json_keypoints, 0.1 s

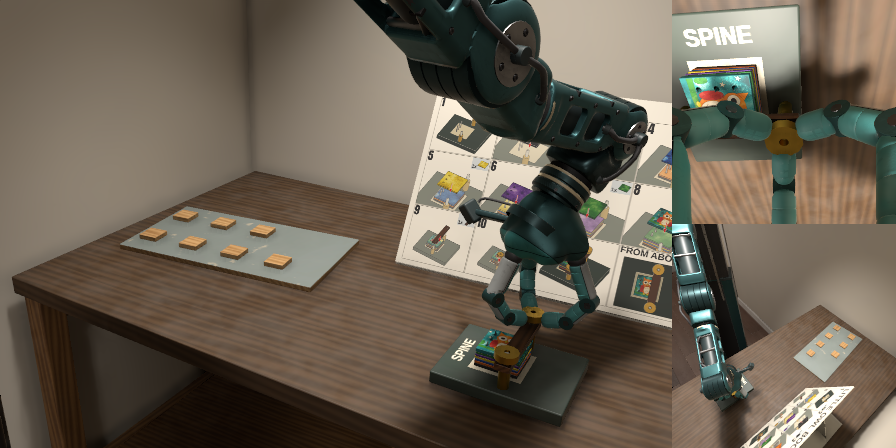R 506 61 903, -2 -2 -100, 99 -14 -2, 21, tips 0 -19 136, 16 9 136, -16 9 136. Base. Camera -89 -414 1330, 51 77 -39, 84 -55 2
{"arm": {"points": [508.2, 62.7, 1022.7, 485.3, 63.4, 903.2, 525.9, 57.7, 902.4], "thumb": [0.0, -18.8, 135.5], "index": [16.2, 9.3, 135.8], "middle": [-16.4, 9.5, 135.7]}, "base": [0.0, 0.0, 0.000]}

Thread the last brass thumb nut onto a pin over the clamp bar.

{"arm": {"points": [509.0, 58.8, 1023.2, 496.4, 66.8, 903.4, 517.3, 51.3, 903.0], "thumb": [0.0, -15.5, 133.4], "index": [10.8, 3.1, 131.9], "middle": [-10.7, 3.7, 131.0]}, "base": [0.0, 0.0, -0.001]}
